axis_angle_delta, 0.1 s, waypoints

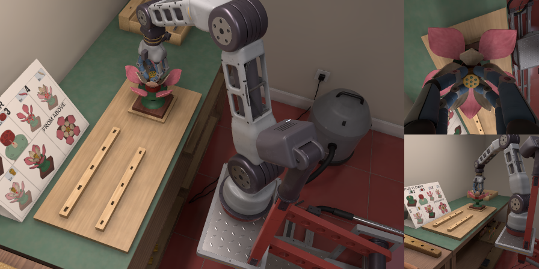R 726 -282 182, 0 0 -100, -96 29 0, 9, tips 19 -14 145, 18 11 145, -18 12 146, -18 -13 145. Base. Camera 356 687 1147, 11 -62 -78, -96 -28 9

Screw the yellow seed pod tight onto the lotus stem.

position: 0.1 0.0 0.0; rotation: 0.00 0.00 1.00 11.6; gripper: 2.1; thumb: 0.0 -0.6 0.2; index: 0.0 0.8 0.2; middle: 0.0 0.7 0.1; ring: 0.0 -0.5 0.2
base: 0.0 0.0 0.0
